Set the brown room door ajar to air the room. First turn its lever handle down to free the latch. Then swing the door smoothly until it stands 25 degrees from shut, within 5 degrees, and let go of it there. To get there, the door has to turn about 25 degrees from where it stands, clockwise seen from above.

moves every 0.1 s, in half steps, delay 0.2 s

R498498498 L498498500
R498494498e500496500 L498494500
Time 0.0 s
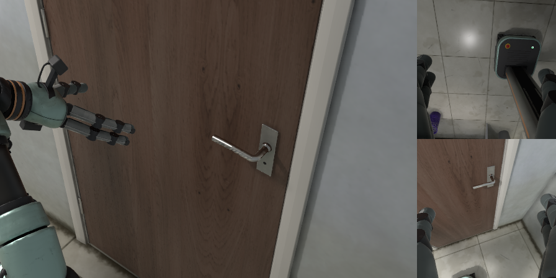C545 R460671437568554549560497420126t500425646i512574647m488574647e451688354 L318728544500600500581500442126t500575645i512426647m488426647e245653517

R498484500e500484500 L500484498e500484500
R498470500e500470500 L500470498e500468500
R498456498e475450481 L498456498e503456496
R498446498e430428454 L498446500e504446491
R496446499e436430461 L498446500e504446491
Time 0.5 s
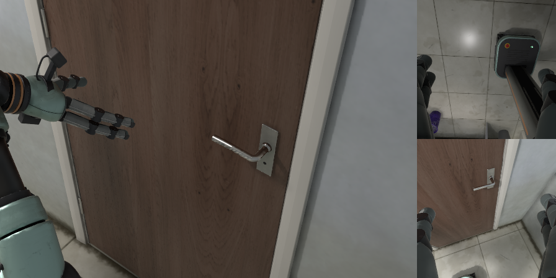C545 R460665437568555549560497420126t500425646i512574647m488574647e449682352 L318722544500600500581500442126t500575645i512426647m488426647e245647517

R494452499e483450491 L496456497e500456498
R498454502e500458500 L500456500e500458500
R502458502e506460503 L502458500e500460502
R502458500e506460503 L502458500e500458500
R498458498e507462503 L500460498e500460502
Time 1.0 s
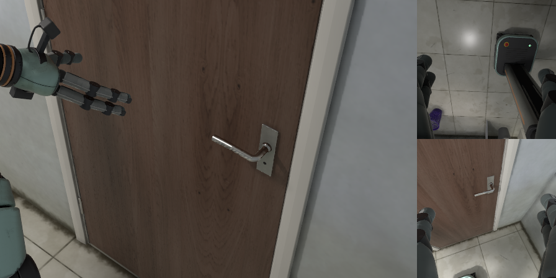C545 R460652437568555549560497420126t500425646i512574647m488574647e441667347 L318709544500600500581500442126t500575645i512426647m488426647e246634515

R496458497e506462503 L498460498e500462502
R498458500e511462506 L496458497e498462502
R498466500e553480533 L498466500e496468509
R498480500e569498546 L500480500e496482511
Re537502528
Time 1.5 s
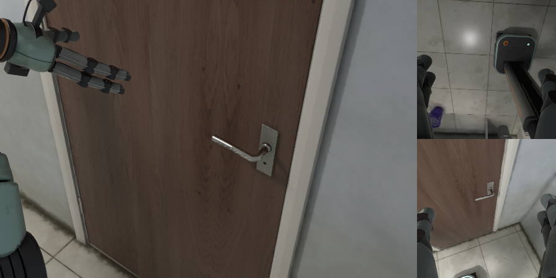C545 R460642436568554549560497420126t500425646i512574647m488574647e447658351 L318698544500600500581500442126t500575645i512426647m488426647e246624516

hold
hold
hold
hold
R503504507499498504500t500502500i500499500m500499500
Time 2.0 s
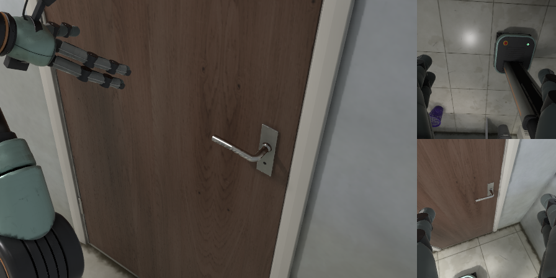C545 R460641437568554549560497420126t500425646i512574647m488574647e452658354 L318698544500600500581500442126t500575645i512426647m488426647e245623517

R507512518496496509500t500507503i500495502m500495502e510498510
R513524537494490521500t500503501i500498501m500498501e506490509
R516536552492488529500t500509503i500492502m500492502
R516544562494486533500t500499498i500499499m500499499
R516548564494486533500t500500498i500499499m500499499
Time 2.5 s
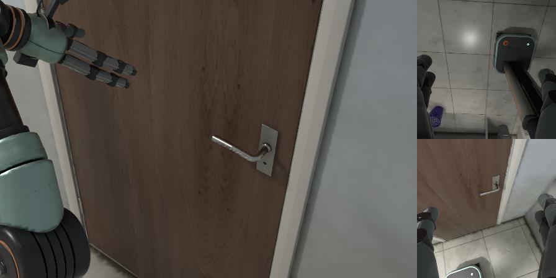C545 R462647444556565551565502424122t500431648i512570648m488570648e454656357 L318698544500600500581500442126t500575645i512426647m488426647e245623517

R515554568497486534500t500499497i500500498m500500498
R516556566500488533500t500502500i500499500m500499500
R517560569502490533500t500513503i500490502m500490502
R519564569504492531500t500504500i500496500m500496500
R516566566508492530500i500498499m500498499
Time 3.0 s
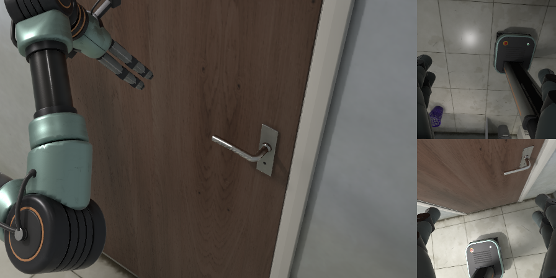C545 R466663463527581553570522432114t500435647i512565648m488565648e458653362 L319698544500600500581500442126t500575645i512426647m488426647e245623517

R515570568510494531500t500498498i500500498m500500498e526516525
R518572567513496529500t500501499i500499499m500499499e515506519
R518576565515498527500t500505501i500496501m500496501e517512520
R517574560519502526500t500516502i500488502m500488502e519534520
R518574554521504527500t500503500i500499500m500499500e517542518
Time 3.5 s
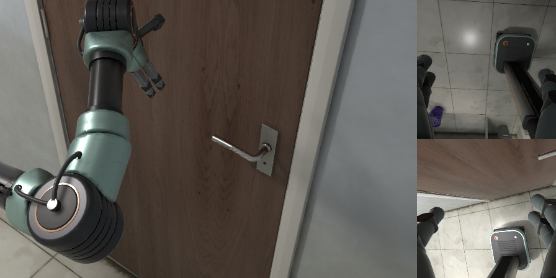C545 R470683481501579561563547439105t500439646i512561647m488561647e464657369 L318698544500600500581500442126t500575645i512426647m488426647e245623517

R521574549524506525500t500504500i500497500m500497500e519572518
R522574543524508521500t500494498i500501498m500501498e513582515
R523572539525512519500t500497499i500502499m500502499e502550502
R521566530526514515500t500506500i500495500m500495500e498510498
R515546517518512510500t500503500i500497500m500497500e498504498
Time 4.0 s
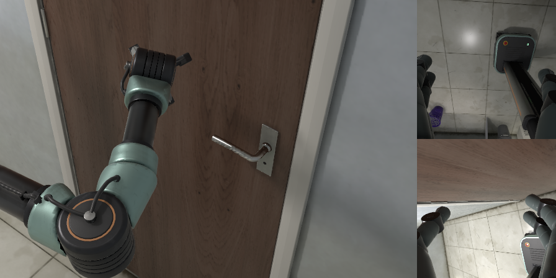C545 R476703495488563576546572448096t500443646i512556647m488556647e467673373 L319698544500600500581500442126t500575645i512426647m488426647e245623517

R505518505t500508500i500494500m500494500e498504498
Rt500499500i500500499m500500499
Rt500505500i500496500m500496500
Rt500497500i500502500m500502500
hold
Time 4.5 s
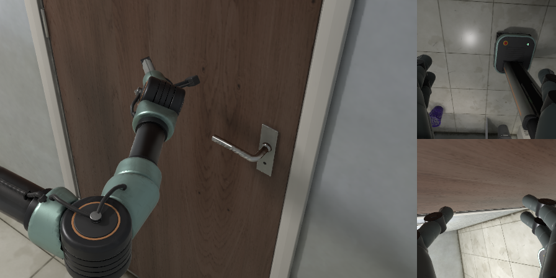C545 R478709498490556582540578451086t500449646i512551646m488551646e467673372 L318698544500600500581500442126t500575645i512426647m488426647e245624517

Ri500502500m500502500
hold
R498506500502502500500t500503500i500498500m500498500
R498518500504502503500t500509499i500494500m500494500
R498536500509506508500t500502500i500499500m500499500e502492500
R500560500514510511500t500508500i500494500m500494500e495502493
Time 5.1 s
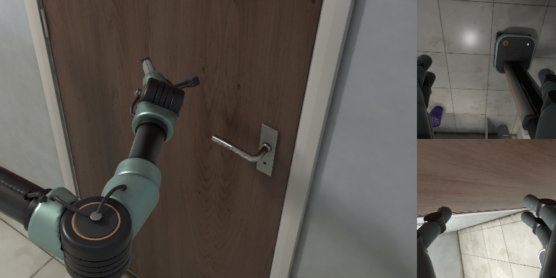C545 R478711498490555583539579452084t500450646i512551647m488551647e467675372 L318698544500600500581500442126t500575645i512426647m488426647e245623517

R503574496518516512500t500499500i500498500m500498500e493522493
R506572491520520512500t500502500i500496500m500496500e486546487
R511562486520524510500t500509500i500490500m500490500e479558482
R516552483523528507500t500499500i500498500m500498500e472564478
R518542479524530505500t500505500i500494500m500494500e468562477
